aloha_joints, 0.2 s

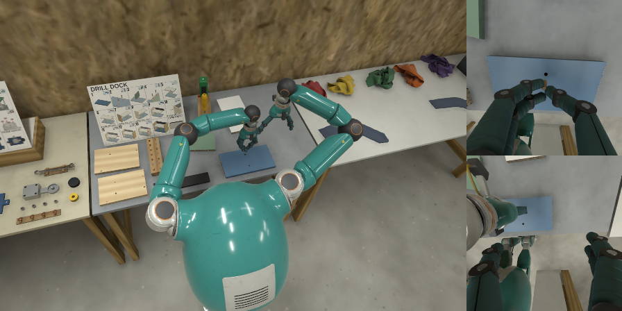R joints 129 98 -68 119 -59 106 -35, 384 -297 253, 0 1 -100, 0 -100 -1, 126, tips 0 -75 146, 12 74 147, -12 74 147. L joints 130 8 -80 65 -79 88 -5, 432 -197 85, -1 1 -100, 1 -100 -1, 0, tips 0 9 145, 12 -8 147, -12 -4 145. Torso joints 376. Base. Camera -375 184 1235, 55 -22 -81, -28 -96 7
[2.265, 0.135, -1.389, 1.133, -1.376, 1.537, -0.087, 0.00, 0.000, 0.009, 0.145, 0.012, -0.008, 0.147, -0.012, -0.004, 0.145, 2.252, 1.710, -1.185, 2.075, -1.033, 1.854, -0.606, 1.00, 0.000, -0.075, 0.146, 0.012, 0.074, 0.147, -0.012, 0.074, 0.147, 0.376, 0.000, 0.000, 0.000]

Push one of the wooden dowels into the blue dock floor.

[2.255, 0.124, -1.396, 1.132, -1.385, 1.523, -0.081, 0.00, 0.000, 0.006, 0.143, 0.012, -0.003, 0.145, -0.012, -0.005, 0.145, 2.251, 1.711, -1.185, 2.075, -1.033, 1.853, -0.607, 1.00, 0.000, -0.075, 0.146, 0.012, 0.074, 0.147, -0.012, 0.074, 0.147, 0.376, 0.000, 0.000, 0.000]
